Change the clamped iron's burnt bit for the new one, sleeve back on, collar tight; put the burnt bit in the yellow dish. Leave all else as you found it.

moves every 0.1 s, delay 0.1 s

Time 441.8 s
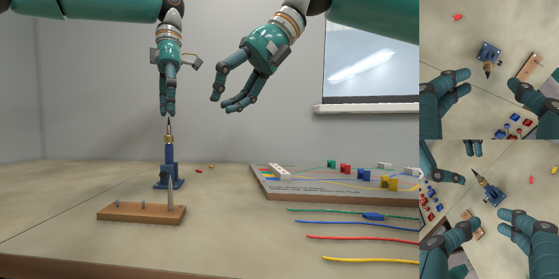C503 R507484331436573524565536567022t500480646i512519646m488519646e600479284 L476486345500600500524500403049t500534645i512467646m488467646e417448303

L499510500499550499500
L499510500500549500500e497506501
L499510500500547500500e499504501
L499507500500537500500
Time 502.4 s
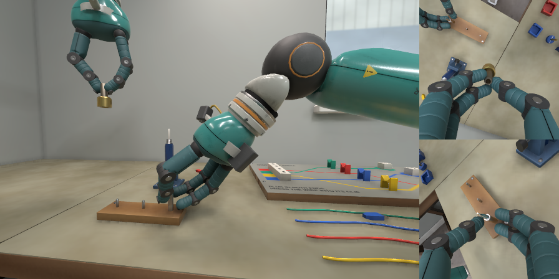C503 R486524308434573518559536572012t500485646i512515646m488514646e596498283 L451478323500600500404500472000t500510645i512489646m488497645e391434282

Rt500505500i500495500m500496500
Rt500505500i500495500m500496500
Rt500505500i500495500m500496500
Rt500501500i500499500m500496501
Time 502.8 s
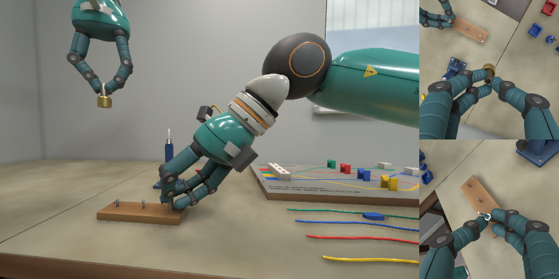C503 R486524308434573518559536572003t500490646i512510647m488510646e596498283 L451478323500600500404500472000t500510645i512489646m488497645e391434282

Rt500500499i500500499m500496500
Rt500502499i500498499m500500499
Rt500506498i500495499m500499499
Rt500508497i500494498m500498498
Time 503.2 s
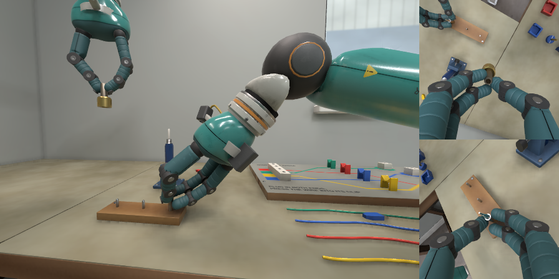C503 R486524308434573518559536572001t500491646i512511647m488507646e596498283 L451478323500600500404500472000t500510645i512489646m488497645e391434282

Ri500494498m500498499
Rt500505498i500493498
Ri500493497
hold
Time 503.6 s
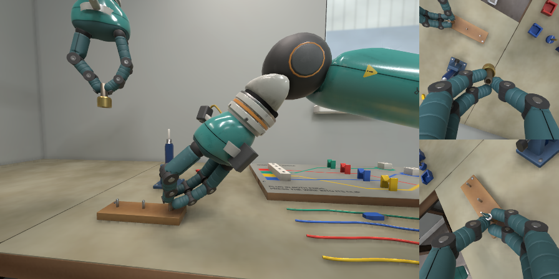C503 R486524308434573518559536572000t500493645i512510647m488505645e596498283 L451478323500600500404500472000t500510645i512489646m488497645e391434282

hold
R500499500
R500496500
R500490500
